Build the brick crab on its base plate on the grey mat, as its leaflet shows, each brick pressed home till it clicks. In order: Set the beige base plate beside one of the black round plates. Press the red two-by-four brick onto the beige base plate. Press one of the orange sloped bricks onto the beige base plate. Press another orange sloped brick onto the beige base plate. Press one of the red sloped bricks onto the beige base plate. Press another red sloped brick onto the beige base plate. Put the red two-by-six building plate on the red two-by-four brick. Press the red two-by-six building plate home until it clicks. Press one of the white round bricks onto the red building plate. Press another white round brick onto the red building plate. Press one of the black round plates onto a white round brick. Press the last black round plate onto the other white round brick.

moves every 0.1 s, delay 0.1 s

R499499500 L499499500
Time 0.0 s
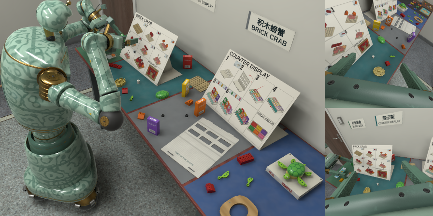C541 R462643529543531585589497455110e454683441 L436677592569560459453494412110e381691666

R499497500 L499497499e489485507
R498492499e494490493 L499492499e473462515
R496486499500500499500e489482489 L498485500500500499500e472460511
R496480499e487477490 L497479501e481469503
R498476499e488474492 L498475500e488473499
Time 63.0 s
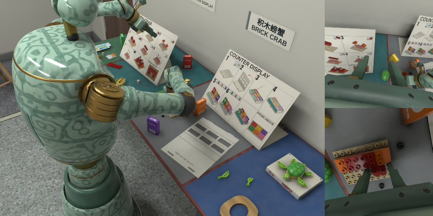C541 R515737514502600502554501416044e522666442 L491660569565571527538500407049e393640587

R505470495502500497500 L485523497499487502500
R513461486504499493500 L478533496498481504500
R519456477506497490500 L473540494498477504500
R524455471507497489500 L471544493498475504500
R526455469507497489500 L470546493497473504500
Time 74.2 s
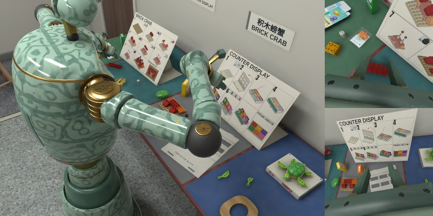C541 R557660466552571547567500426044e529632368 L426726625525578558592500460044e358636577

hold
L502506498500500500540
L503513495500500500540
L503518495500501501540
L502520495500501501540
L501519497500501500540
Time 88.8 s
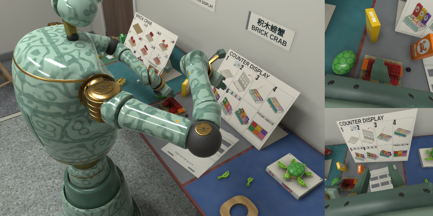C541 R557660466552571547567500426044e529632368 L516726527555577533552499415000e438671563

L499499500500500500534
hold
L500500500
hold
L499498500
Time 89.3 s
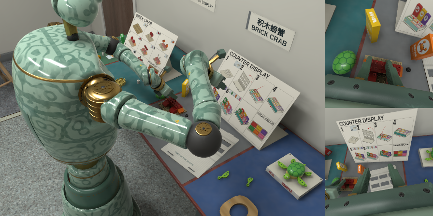C541 R557660466552571547567500426044e529632368 L516726528555577533552499415034e438671563

L498489501
L494481505
L481485518500499501500
L468494533500498501500
L461500542500497501500
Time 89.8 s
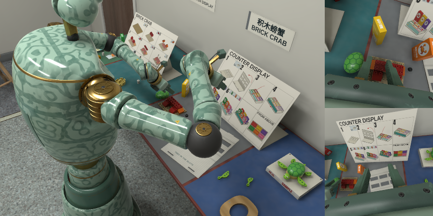C541 R557660466552571548567500426044e529632368 L510720533554577533553500415034e434669567

L458503544499497501500
L458505543499497501500
L458505544500497501500
L458505544500497501500
L458505543500497502500
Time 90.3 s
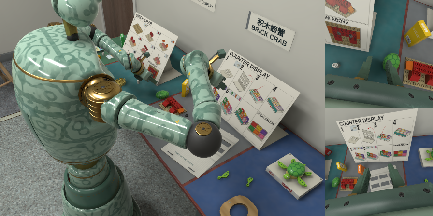C541 R557660466552571548567500426044e529632368 L487722557551578535558499418034e407662580

L461505540500497502500
L466504535499497501500
L474503527
L483502518500499500500
L491501509
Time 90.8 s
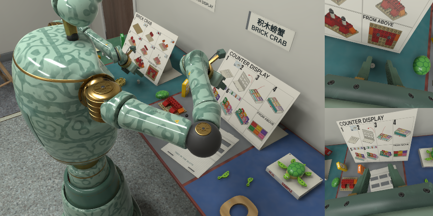C541 R557660466552571548567500426044e529632368 L469724575548580536561499421034e383652583

hold
hold
hold
hold
L500509500500499501500
L500519499e509507500
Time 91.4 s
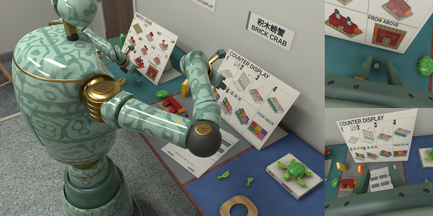C541 R557660466552571548567500426044e529632368 L468725577548580537561500421034e381651583

L500523499
L500522500
L499518499
L499511500
L499505500
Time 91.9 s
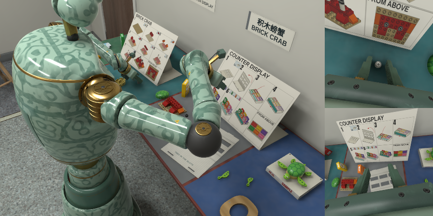C541 R557660466552571547567500426044e529632368 L468736576547580537562500421034e385656583

hold
hold
hold
L500499500501499500466
hold
L500500499500500500500
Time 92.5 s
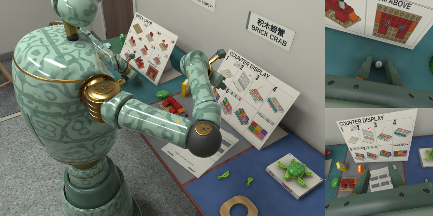C541 R557660466552571547567500426044e529632368 L468737576547580538562500422030e385657582

hold
L500493500
L500482500500501500500
L507474492500505500500
L519470478500510500500
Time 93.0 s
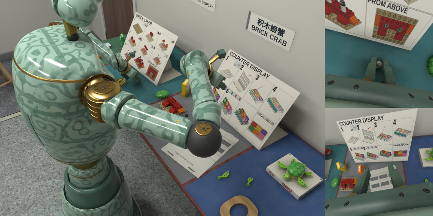C541 R557660466552571547567500426044e529632368 L468733576547580537562501421014e384655583

L531474466500515500500
L539483458499518500500
L542490454499518500500e542507499
L543494452500518500500
L543496452500518500500
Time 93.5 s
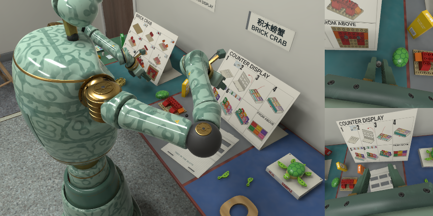C541 R557660466552571547567500426044e529632368 L483722561554580525541500409014e397656584

L543496452499518499500
L541497454499517499500
L537497458500516500500
L529498466500513500500
L521498475499509499500
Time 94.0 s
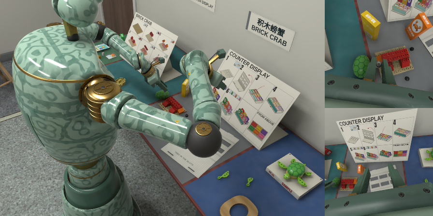C541 R557660466552571547567500426044e529632368 L508720533560580504506501400014e422659578

L512499485499506499500
hold
L500499500
hold
hold
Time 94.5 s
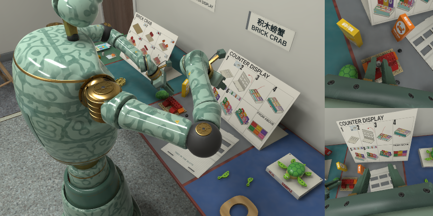C541 R557660466552571547567500426044e529632368 L514720526560580498496500400014e429659575

L499508500
L498517501
L499517500
L499512500
L499508499
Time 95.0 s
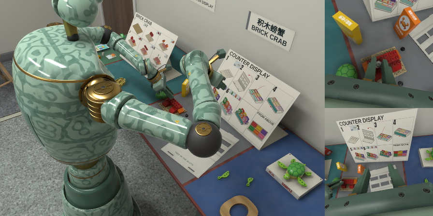C541 R557660466552571547567500426044e529632368 L514726526560580498496500400014e428662574

L500505500
L500502500
hold
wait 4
L499503500
L499506500
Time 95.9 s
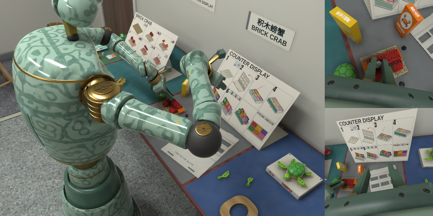C541 R557660466552571547567500426044e529632368 L514728526560580498497500400014e428664573

hold
L499503500
L499502500
L499500500
hold
hold
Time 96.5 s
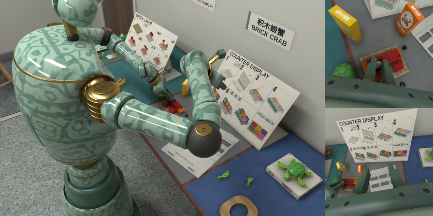C541 R557660466552571547567500426044e529632368 L514729526561579498496500400014e428664573

L499500500500500500519
hold
hold
L500499499
L500497499
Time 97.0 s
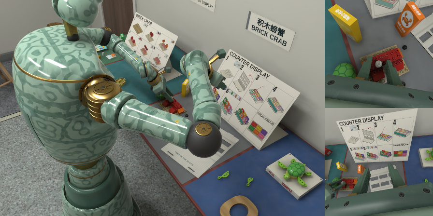C541 R557660466552571547567500426044e529632368 L514729526561580498497500400033e428664573

L500487500
L497478504500497500500
L484479520500490500500
L471486538500483500500
L463492548500480499500
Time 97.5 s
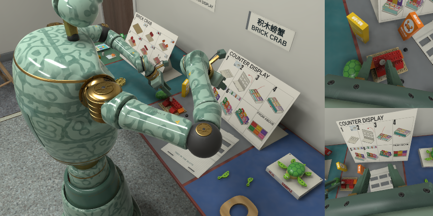C541 R557660466552571548567500426044e529632368 L509721532561580504507500400033e425661576

L460497552500478499500
L459499553500477499500
L458499553501477499500
L458500553501477500500
L458500553501477500500
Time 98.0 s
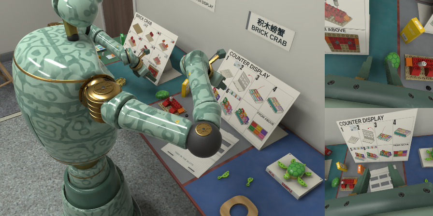C541 R557660466552571548567500426044e529632368 L487719560555578528547499412033e401657583

L457500553501477500500
L457500552501477500500
L457499552501477499500
L456500551501477499500
L457499551501477500500
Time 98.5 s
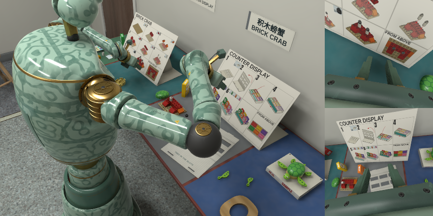C541 R557660466552571548567500426044e529632368 L466720585541578548577499436033e381650584

L457499550501477500500
L457499549501477500500
L457499550501477500500
L456499549501478500500
L456499548501478500500
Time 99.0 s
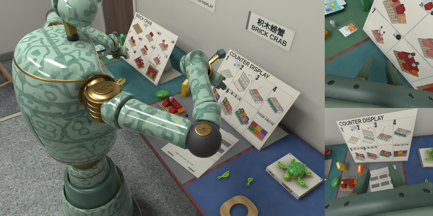C541 R557660466552571548567500426044e529632368 L442720613516577561597499475033e369643581

L456499548501477500500
L456500548501477500500
L457500547501478500500
L458501546501478500500e508500503
L461503542501480500500
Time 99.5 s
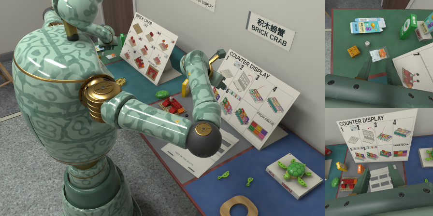C541 R557660466552571548567500426044e529632368 L418720640489576564598499518033e366641580

L467505537501482500500
L477510525500486501500
L486511514500491501500
L494507506500496500500
hold
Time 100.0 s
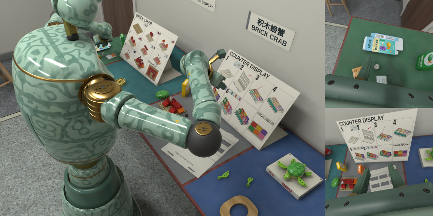C541 R557660466552571547567500426044e529632368 L401725658469576558588500547033e373645582

hold
hold
hold
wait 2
L501500499
hold
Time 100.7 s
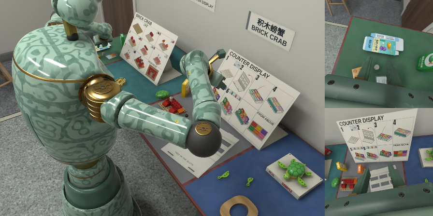C541 R557660466552571547567500426044e529632368 L402725658470576558588500547033e373645583

hold
hold
L500509500
L501519501501500501500
L501523501
L500522500
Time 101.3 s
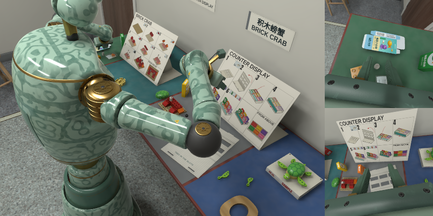C541 R557660466552571548567500426044e529632368 L402729658469575558588500547033e376648583

L500517500
L499511500
L500505500
hold
hold
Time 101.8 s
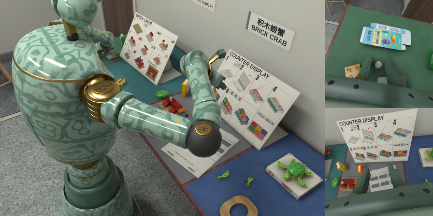C541 R557660466552571547567500426044e529632368 L402738658469575558588500547033e380652583

L499499499500499500500
hold
hold
L500500500500500500467
hold
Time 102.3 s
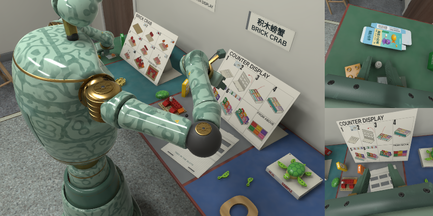C541 R557660466552571547567500426044e529632368 L402737658468575558588500548033e380652583

hold
hold
L500497500
L500487500500501500500
L501475499500502500500
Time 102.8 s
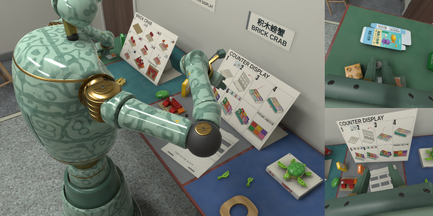C541 R557660466552571547567500426044e529632368 L402737658468575558588500547014e380652583

L504461495500508500500
L510452489500514500500
L520454478500518500500
L530462466500519500500
L537474458500520500500
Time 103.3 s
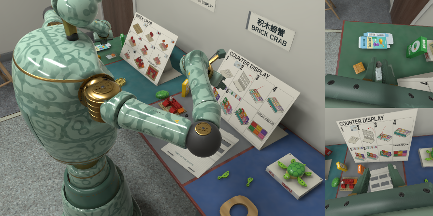C541 R557660466552571547567500426044e529632368 L409715651482575564596500526014e366640581

L541486454499520500500
L542494452499519500500
L543498451500519500500
L543501450500520500500
L543501450500520500500
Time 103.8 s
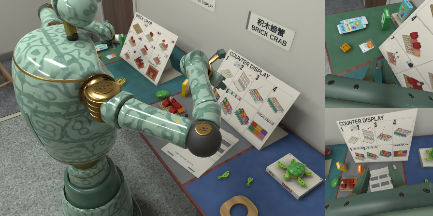C541 R557660466552571547567500426044e529632368 L432709625507575566599500490014e362637579

L543501450499520500500
L543501449499520500500
L543501449500520500500e524511507
L543500449500519500500
L542499449500519500500
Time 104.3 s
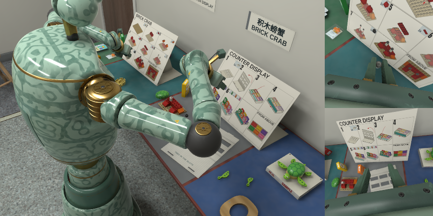C541 R557660466552571547567500426044e529632368 L455709597530575559589500454014e371642582

L541500449500520500500
L542500449499520500500
L542500448499519500500e539514502
L541500448500519500500
L541500448500520500500
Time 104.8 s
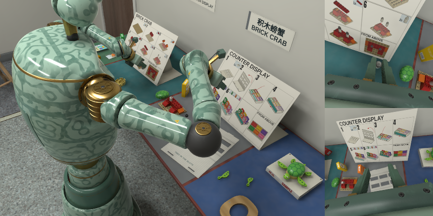C541 R557660466552571547567500426044e529632368 L476709572548575545569500428014e390651584

L541500448499520500500
L540500448499520500500
L540500448500519500500
L540500448500519499500
L539503447499520499500e543504484
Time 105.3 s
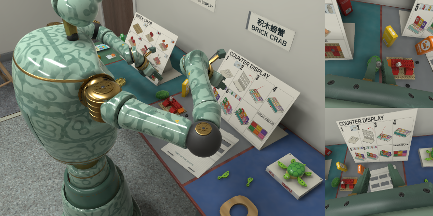C541 R557660466552571547567500426044e529632368 L501709541561576523534501406014e414658580

L538507449499520500500e541503482
L534514455499518500500
L527519463499516500500
L515521477500512500500
L506520490500508500500
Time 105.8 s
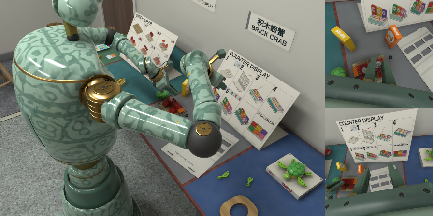C541 R557660466552571547567500426044e529632368 L520716517565576501502500400014e435662570

L501512498
hold
L499501501
hold
L500501501
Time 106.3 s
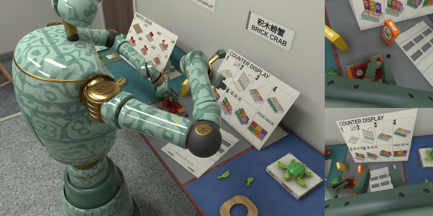C541 R557660466552571547567500426044e529632368 L520720515565576498497500400014e436664569

L500508501499500499500
L500515502
L500516502499500499500
L499512500
L499508500
